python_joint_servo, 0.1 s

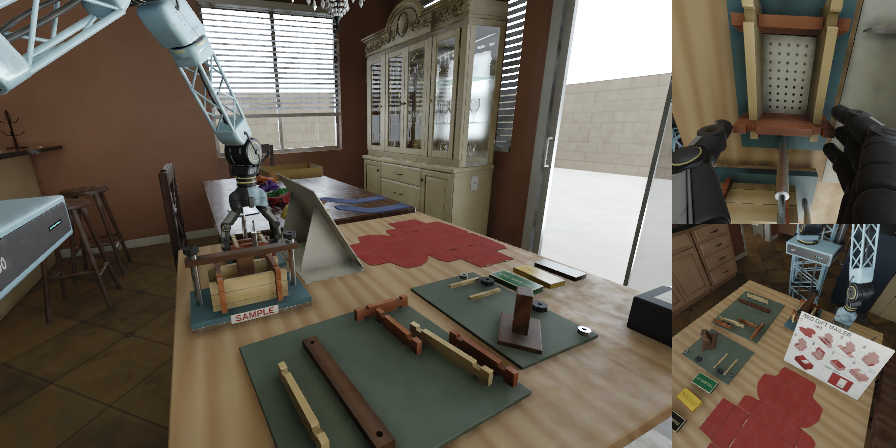R joints -41 48 3 100 -3 33 46, 556 467 90, -1 0 -100, 100 -1 -1, 141, tips 0 -83 175, 30 71 179, 0 81 177, -30 71 179. Torso joints 529. Base. Camera 411 -574 439, 37 88 -29, 92 -40 -4
arm.servo_j([-0.714, 0.834, 0.051, 1.741, -0.050, 0.574, 0.798])
arm.gripper.move(0.141)
arm.move_thumb(0.000, -0.083, 0.175)
arm.move_index(0.030, 0.071, 0.179)
arm.move_middle(0.000, 0.081, 0.177)
arm.move_ring(-0.030, 0.071, 0.179)
torso.move(0.529)
base.move(0.000, 0.000, 0.000)

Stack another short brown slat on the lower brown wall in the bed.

arm.servo_j([-0.710, 0.777, 0.051, 1.763, -0.045, 0.609, 0.799])
arm.gripper.move(0.152)
arm.move_thumb(0.000, -0.088, 0.176)
arm.move_index(0.030, 0.085, 0.179)
arm.move_middle(0.000, 0.088, 0.178)
arm.move_ring(-0.030, 0.083, 0.179)
